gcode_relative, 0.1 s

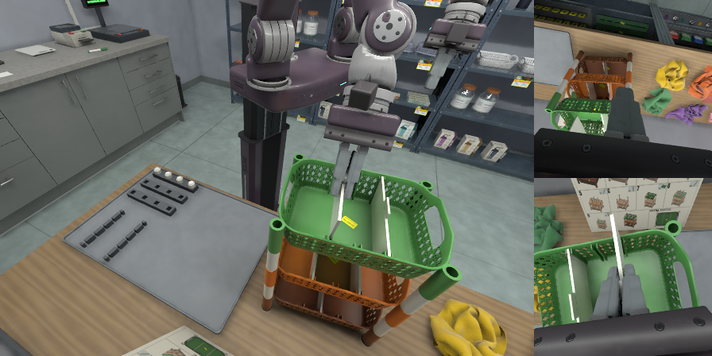R 457 -393 413, 25 -43 -87, -86 -51 0, 8. L 417 -2 480, 13 -34 -93, 93 37 -1, 0. Base. Camera 567 -671 680, -52 51 -68, 67 74 5

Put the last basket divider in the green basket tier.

T1 G91 G1 X-0.2 Y1.1 Z-2.3 A0.0 B0.0 C0.0 S0.0
